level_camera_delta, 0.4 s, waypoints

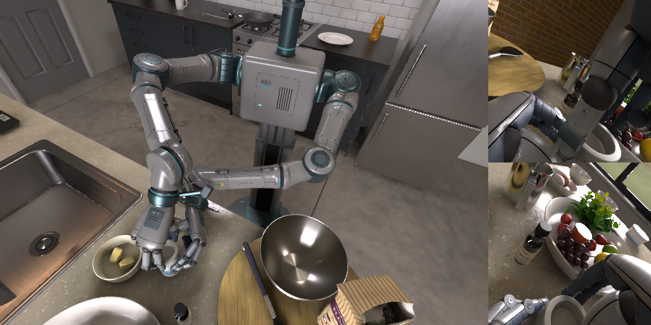R -158 559 248, 0 100 1, -32 1 -95, 55, tips 15 12 122, 24 81 123, 6 82 123, -8 30 72, -16 31 63. L -156 596 249, -66 37 -65, -70 1 71, 48, tips 15 -13 122, 23 -76 123, 6 -76 123, -8 -29 64, -17 -31 56. Camera 647, 3 71 70, 100 -4 0

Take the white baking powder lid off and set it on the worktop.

R500479500500500500485t502527494i498486499m500483496r500499495l500499496 L500500500500500500485t500472493i499510499m500517495r500500499l501500501
